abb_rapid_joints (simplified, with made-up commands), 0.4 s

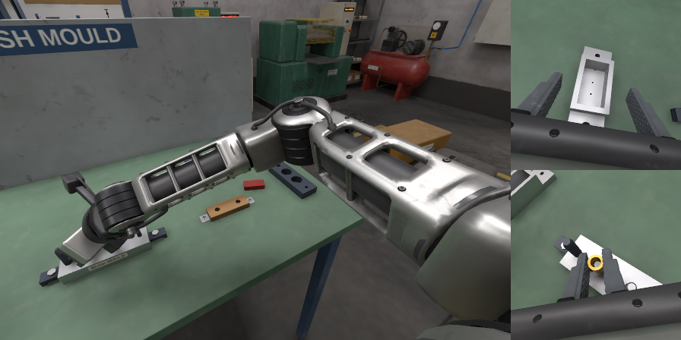R joints 89 11 -107 90 -132 40 59, 524 110 939, 52 50 -69, 70 -72 0, 18. L joints 13 46 -1 107 -135 64 6, 538 361 952, 76 -11 -64, -14 -99 0, 84. Torso joints 427. Base. Camera 116 -44 1316, 70 -41 -58, -50 -86 0
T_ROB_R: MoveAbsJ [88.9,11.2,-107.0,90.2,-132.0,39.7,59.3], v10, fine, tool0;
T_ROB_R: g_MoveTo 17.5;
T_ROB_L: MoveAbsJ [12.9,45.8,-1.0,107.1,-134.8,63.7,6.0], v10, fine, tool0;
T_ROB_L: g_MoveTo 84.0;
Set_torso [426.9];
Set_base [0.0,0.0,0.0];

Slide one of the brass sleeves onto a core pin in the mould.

T_ROB_R: MoveAbsJ [86.7,11.0,-107.3,89.2,-134.4,39.1,59.9], v40, fine, tool0;
T_ROB_R: g_MoveTo 0.7;
Set_base [-0.1,0.1,0.0];
